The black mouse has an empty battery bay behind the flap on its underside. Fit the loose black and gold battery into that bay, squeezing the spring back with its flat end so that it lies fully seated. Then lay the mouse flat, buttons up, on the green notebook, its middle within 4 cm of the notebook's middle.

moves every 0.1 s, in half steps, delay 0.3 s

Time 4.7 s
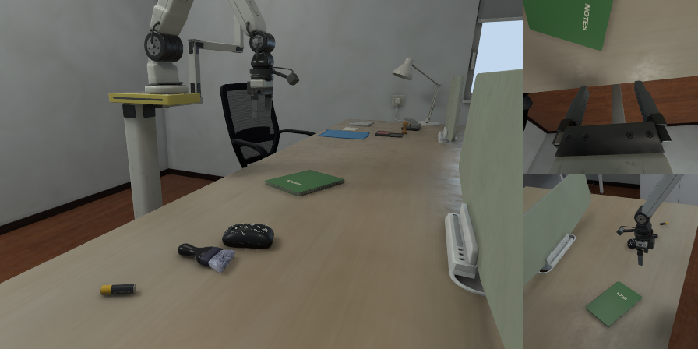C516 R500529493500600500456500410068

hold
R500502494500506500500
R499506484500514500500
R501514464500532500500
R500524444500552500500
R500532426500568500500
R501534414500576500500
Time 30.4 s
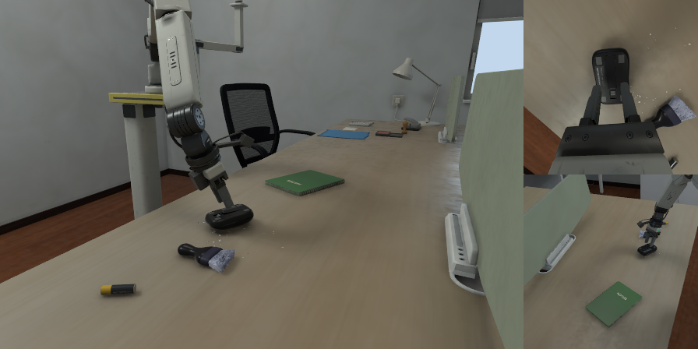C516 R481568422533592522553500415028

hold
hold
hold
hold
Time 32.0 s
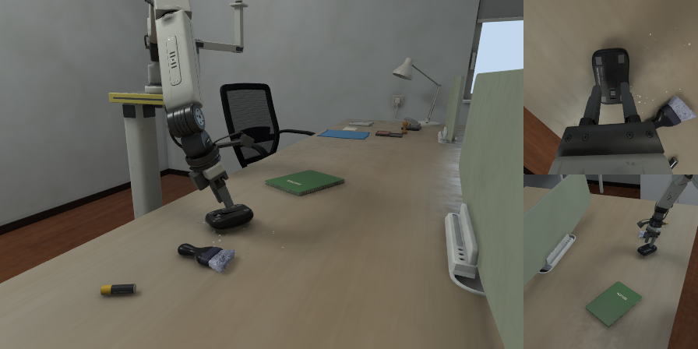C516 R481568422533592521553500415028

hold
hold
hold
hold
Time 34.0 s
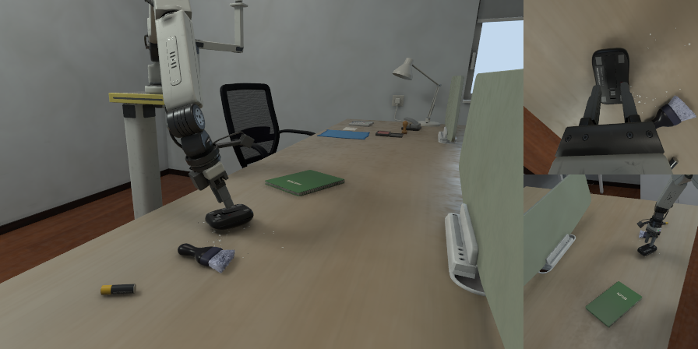C516 R481568422533592521553500415028

R502518500502504496497
R502516500
R502512502500502498500
R502508500500502498497
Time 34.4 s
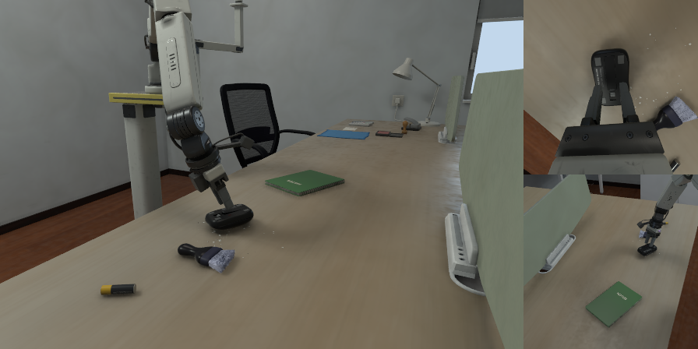C516 R481569422535591521552500415025

R500506500500500500500
R500502500500500500497
hold
R500500500500500500497
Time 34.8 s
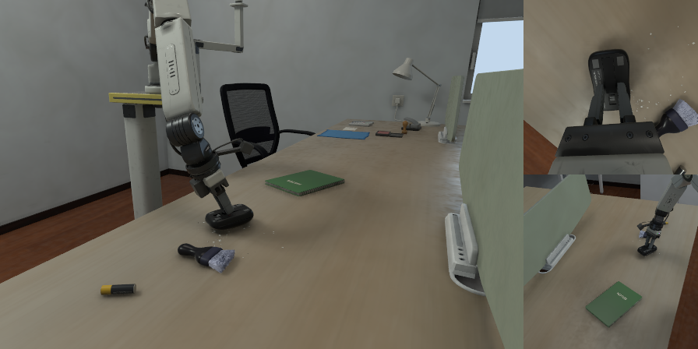C516 R481572422537591521551499414019

hold
hold
hold
hold
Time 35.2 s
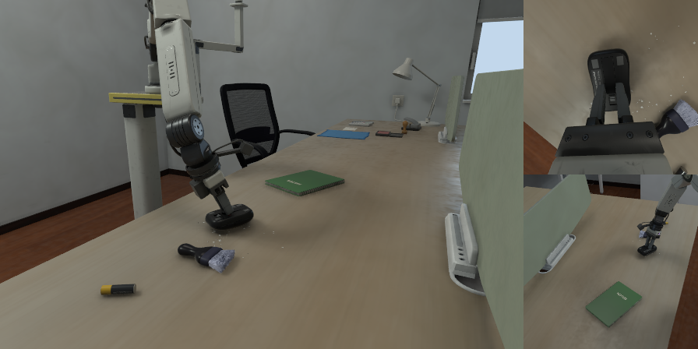C516 R481572422537591521551499414015

R500500500500500500496
R500500500500500500509
R500498500498500504500
R500496500494500508500
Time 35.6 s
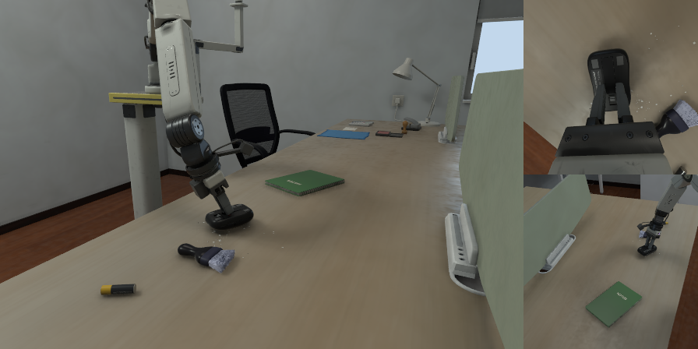C516 R481572422537591521551499414015

R500494500492500512500
R500490500489500518500
R502488502485500527500
R502486502481500533500
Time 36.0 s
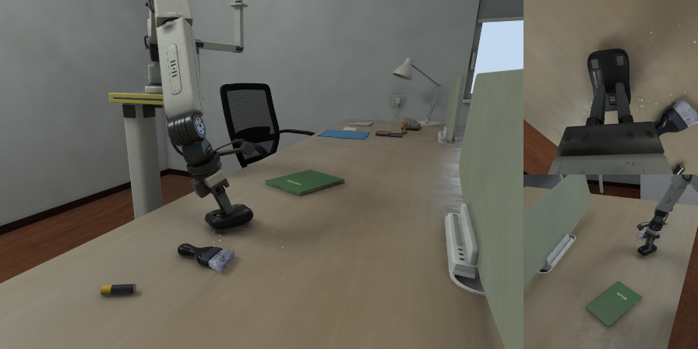C516 R481572422534592519551499414015

R504484502479500535500
R504484504479500537500
R506484506477500539500
R508484504477500539500
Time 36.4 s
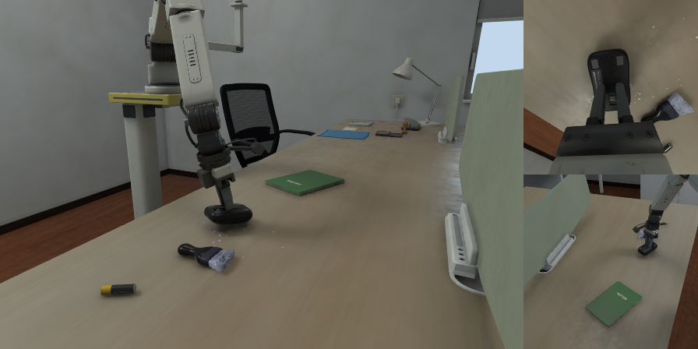C516 R482570423517598509551500414015

R508486504477502539500
R510486506473502545500
R512484508470500551500
R514484508468500551500
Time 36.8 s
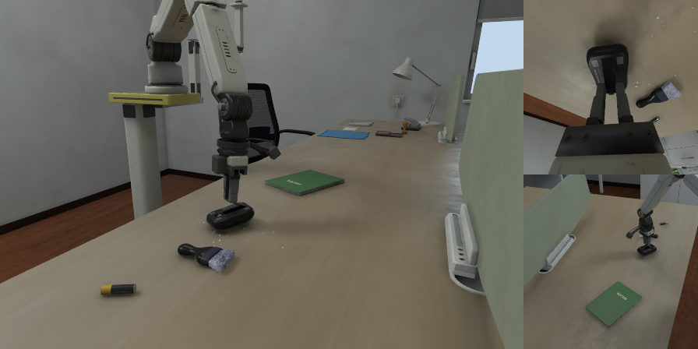C516 R483566424489599494552500414016

R516486507468500551500
R516490507471500547500
R514494508475500541500
R512496508479500533500
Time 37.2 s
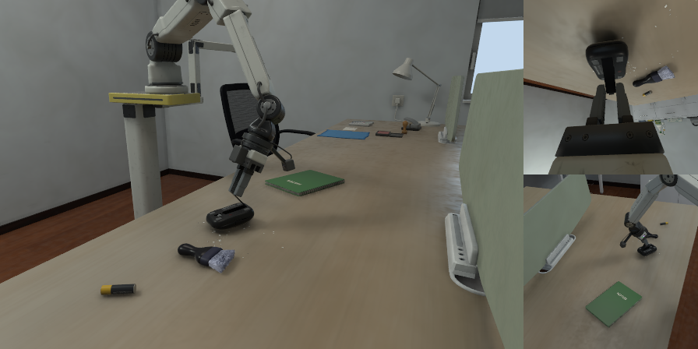C516 R486563425457586474551500414015

R508498508485500525500
R504498504490500514500
hold
hold
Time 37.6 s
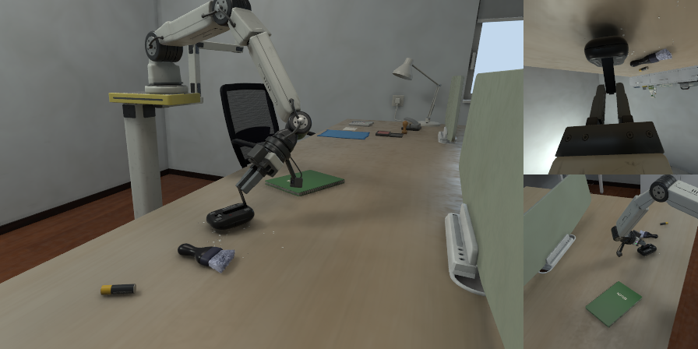C516 R489561427434563460551500414015

hold
R500500500
R500500500500500500510
R500500500500500500506
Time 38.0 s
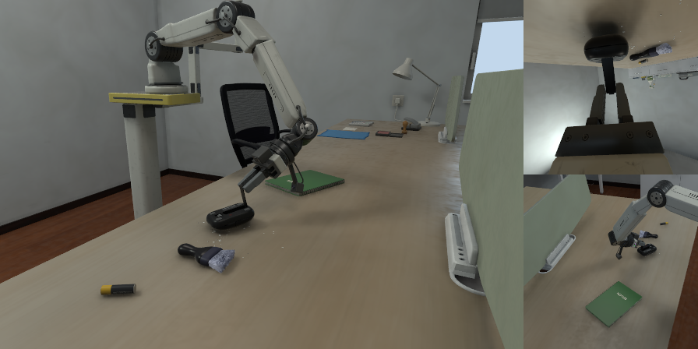C516 R489561427430557457551499414015

R500498500500500500513
R500492500
R500486500502500498500
R496478498508500488500
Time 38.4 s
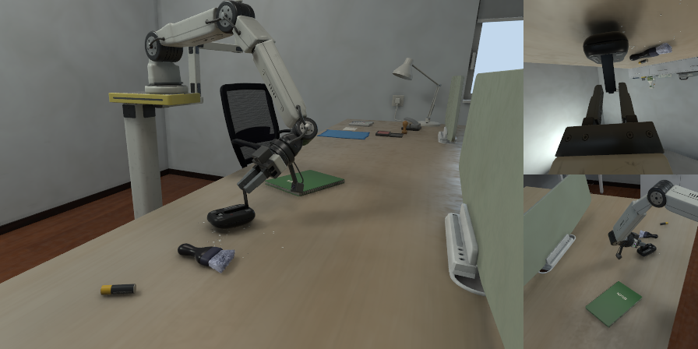C516 R489561427430557457551499414021

R490470494515500475500
R481470485519502463500
R475476473521502455500
R458494449515506458500
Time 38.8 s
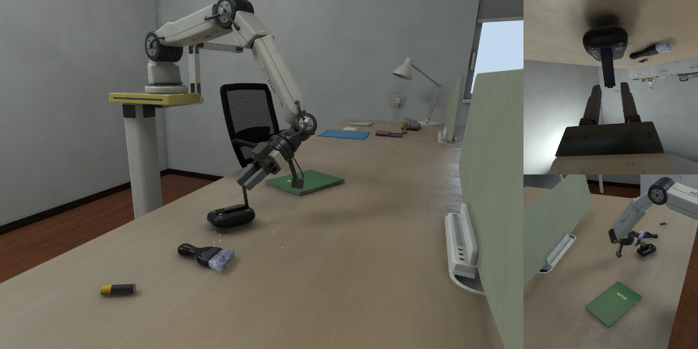C516 R489558427432560459552499414028

R444514424505510464497
R435526410497512466500
R435528406495512466500
R435526406495512466500
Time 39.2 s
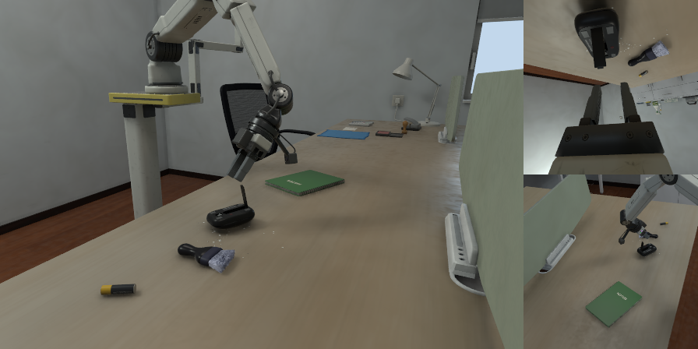C516 R483554421452582469549496413028

R435526408497512468500
R435526408495512468500
R435526408495512468497
R435526406495512466500
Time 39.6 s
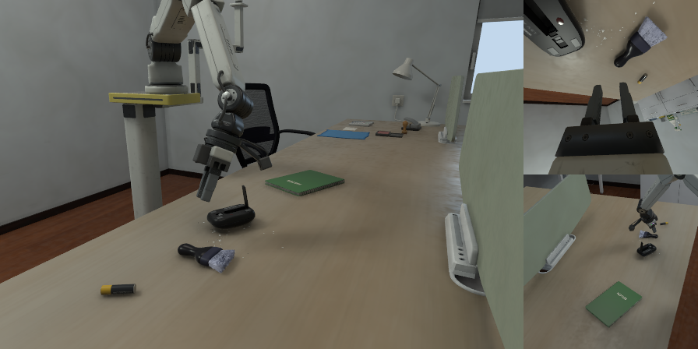C516 R470560402471591471538483409025

R437524406497512466500
R441522414497510470500
R448520424495510472500
R456516435495508476500
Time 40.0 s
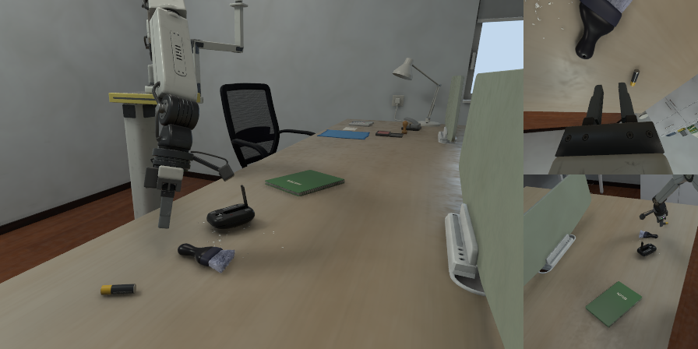C516 R456565382491595469524472407022

R466512451497506482500
R479508471500504490500
hold
R498500496
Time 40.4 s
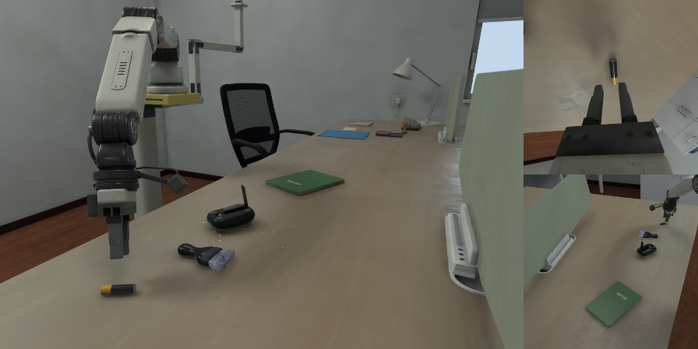C516 R444569365508594467511466406022

hold
hold
hold
hold
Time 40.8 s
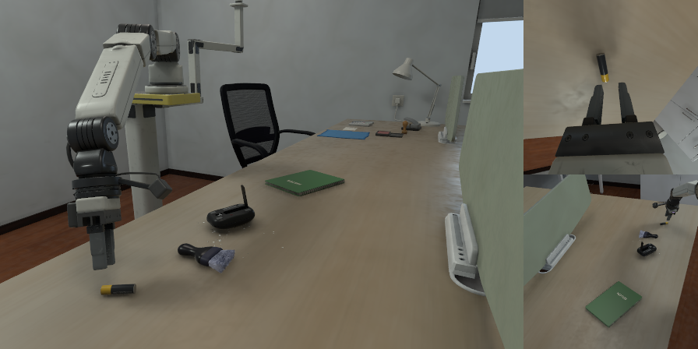C516 R441570361512594467508466406022

hold
hold
hold
hold
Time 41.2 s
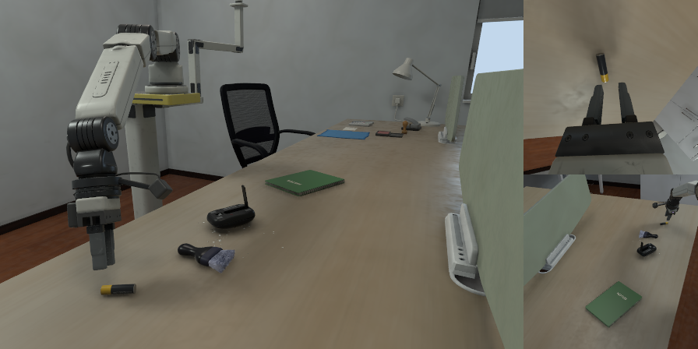C516 R441570361511594467508466406022

hold
hold
hold
hold
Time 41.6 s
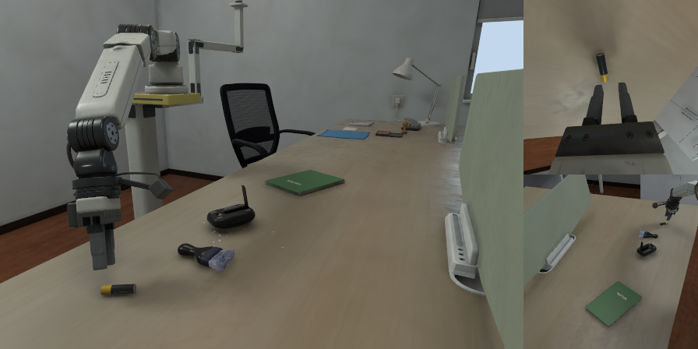C516 R441570361511594467508466406022

hold
hold
hold
hold
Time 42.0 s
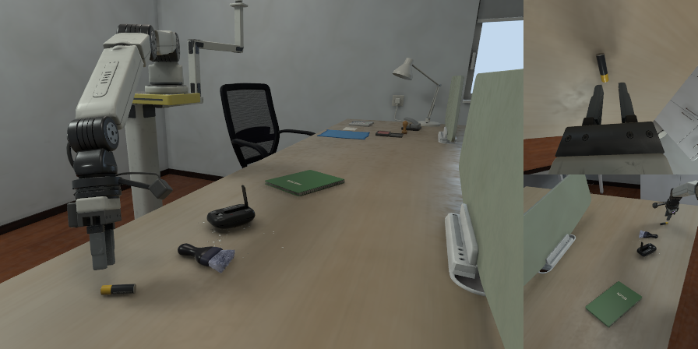C516 R441570361511594467508466406022

hold
R500502500
R500510500498500500500
R500522498
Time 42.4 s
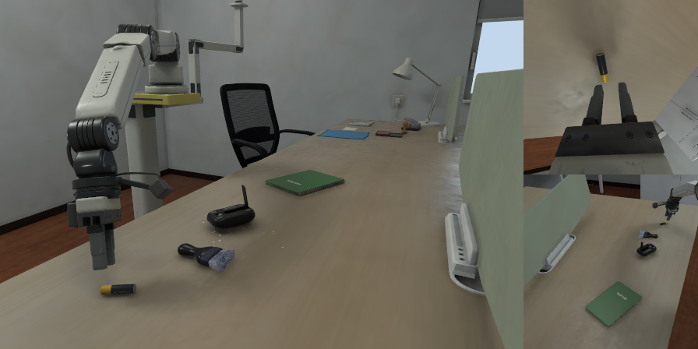C516 R441570361511594467508466406022

R500530498498498500500
R500534498498498498500
R500528498
R500522498498500500500
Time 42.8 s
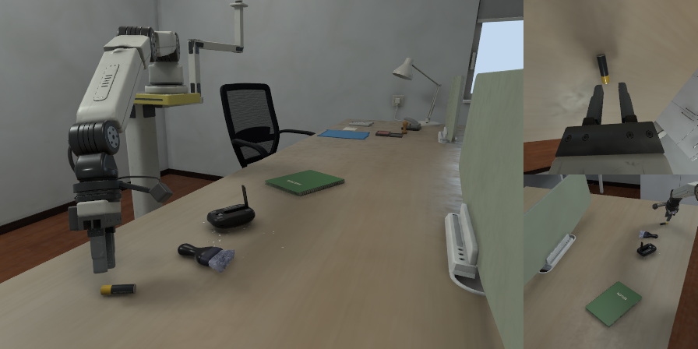C516 R441573361511593466508465407022

R500516500
R502514500
hold
R502506500500500500477
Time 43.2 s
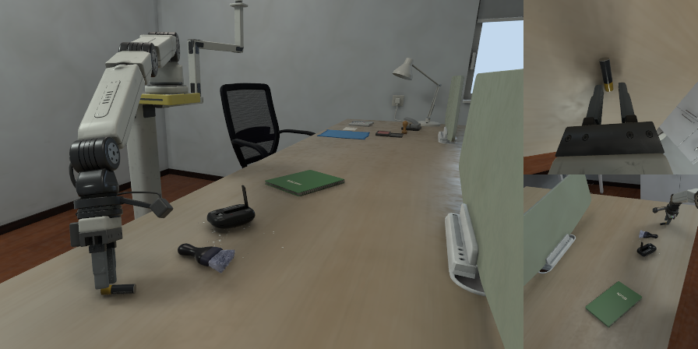C516 R441578361512593465509464407022

hold
hold
hold
hold
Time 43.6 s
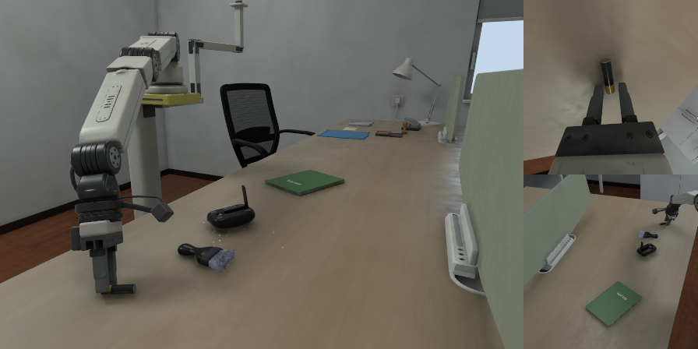C516 R441580361512593465509464407021

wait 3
R500500500
R500486500
R500470500
R502452504500498500500
R506444514502498502500
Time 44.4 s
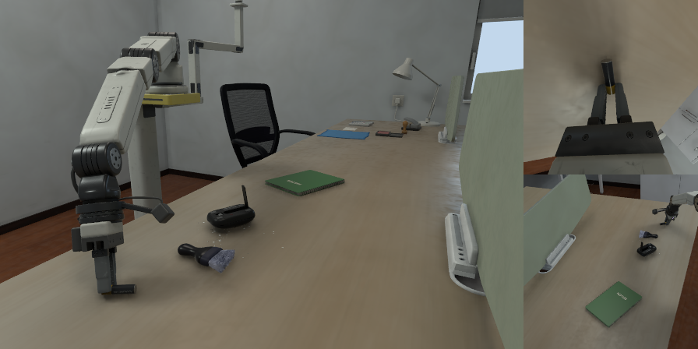C516 R442580361512593465509464407013

R519448533506494506500
R532460553508490510500
R542468571510486512500
R549472580512484514500
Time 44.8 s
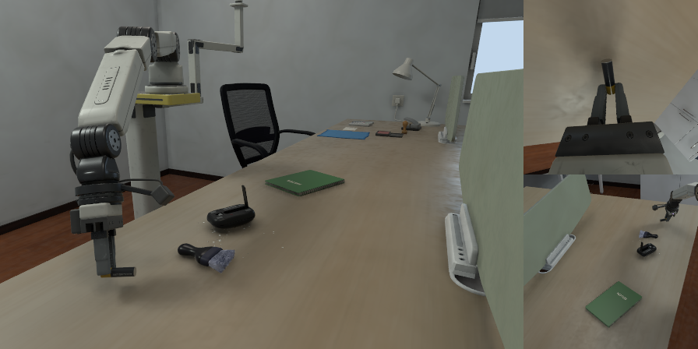C516 R442571362512593465510464407013

R551478586515484516500
R551482588513484518500
R551488590513484518500
R553492590513484518500
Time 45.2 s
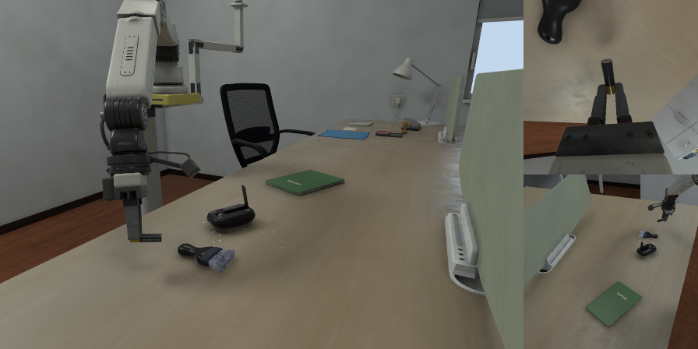C516 R451564376507596473521472406013

R553498588511484518500
R553504588511482518500
R551510586511484518500
R549512582509484518500
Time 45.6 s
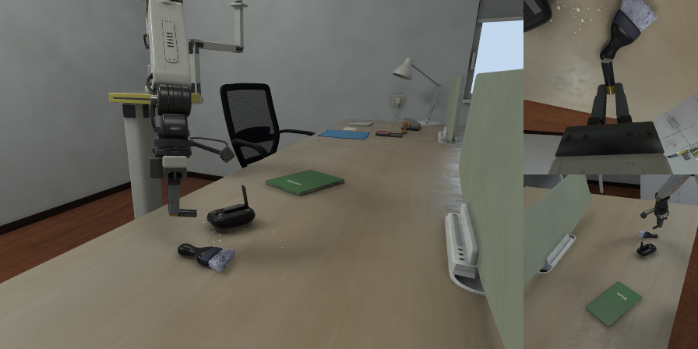C516 R462561395497598482535484408013

R538510567506488514500
R527508545504492508500
R515504524502496504500
R504502510502498502500
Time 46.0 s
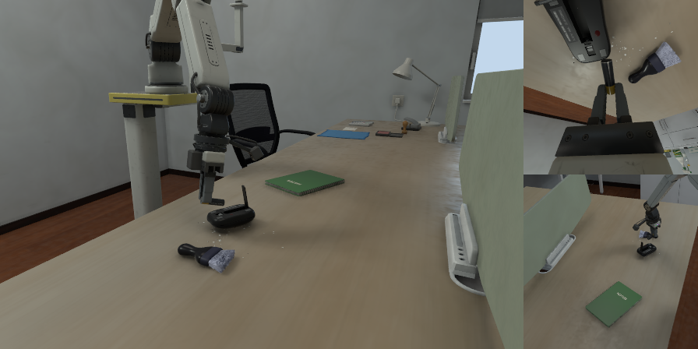C516 R472563413486598487547495412013

hold
hold
R506508504498500502500
R512518508496500504500
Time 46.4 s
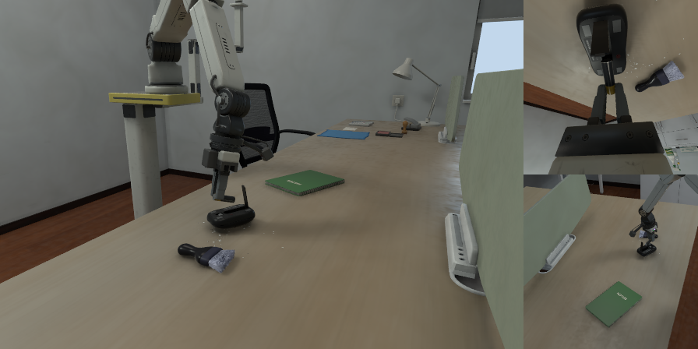C516 R476563419482598489551499414013

R516524511496500504500
R518522509496500504500
R516520509
R510518506
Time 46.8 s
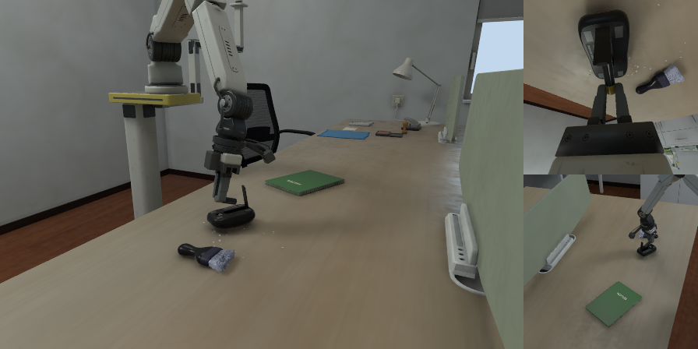C516 R477565420481597488551499414013

R508516506502500498500
R506512504502500496500
R504508502504500494500
R502506500504500492510
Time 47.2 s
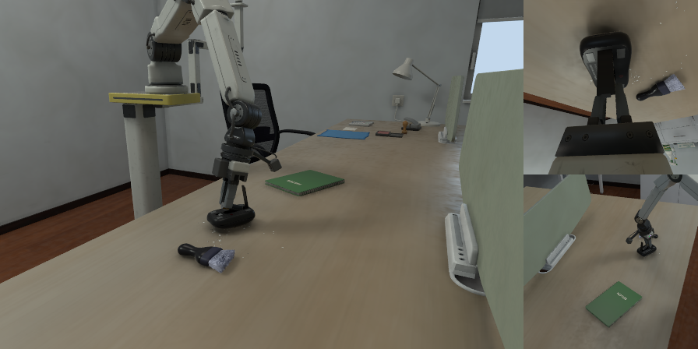C516 R480570422479597486551499414013

R502502500504498494508
R500500500
R500500500500500500500
hold
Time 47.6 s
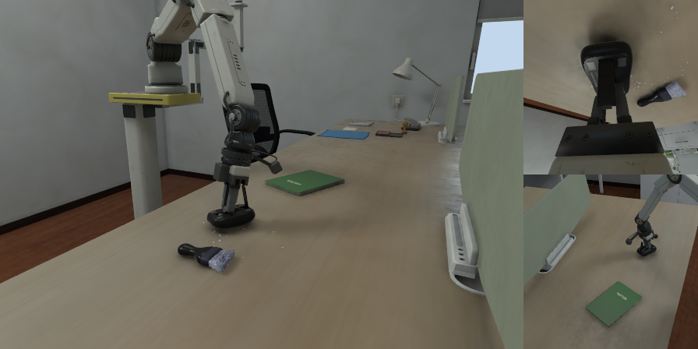C516 R481572423483598488551499414013

hold
hold
hold
hold
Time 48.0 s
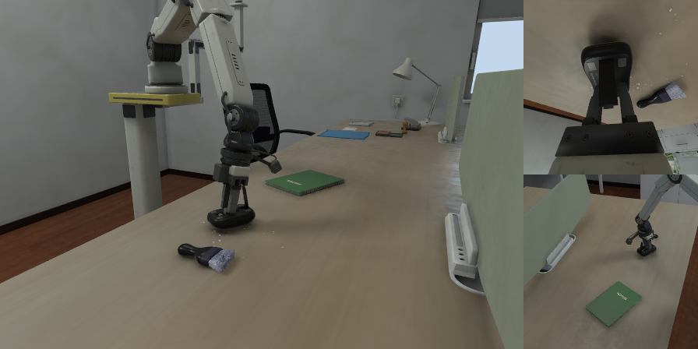C516 R482572423484598489551499414023

R500492500500500500524
R500486500500502500540
R500482502500508500535
R502482504500518498500
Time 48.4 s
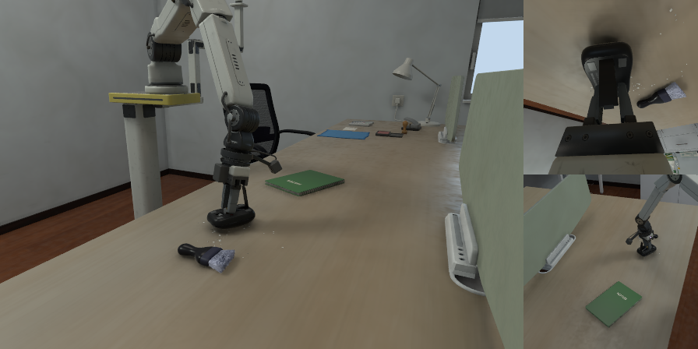C516 R482572423484598489551499414023

R504486506496540496500
R506492508494562496500
R506494510494574496500
R506496510494578496500
